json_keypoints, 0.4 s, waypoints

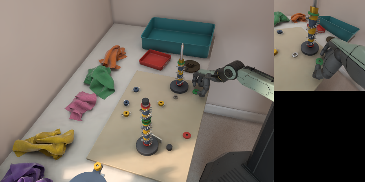R 157 -393 32, 35 -13 -93, -33 -94 0, 26, tips 22 25 129, 22 88 131, 8 52 89, -13 48 80. Camera 879 333 960, -34 -65 -68, -86 50 -5
{"arm": {"points": [114.8, -378.1, 143.5, 164.8, -371.5, 32.2, 149.6, -415.1, 32.3], "thumb": [21.9, 24.8, 129.0], "index": [22.0, 87.8, 130.5], "middle": [8.3, 52.5, 89.0], "ring": [-13.3, 48.2, 79.6]}}

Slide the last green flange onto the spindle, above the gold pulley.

{"arm": {"points": [111.6, -384.9, 117.9, 161.6, -377.9, 6.6, 146.4, -421.5, 6.6], "thumb": [22.1, 24.2, 128.9], "index": [21.9, 87.7, 130.3], "middle": [8.3, 52.6, 88.9], "ring": [-13.3, 48.2, 79.7]}}
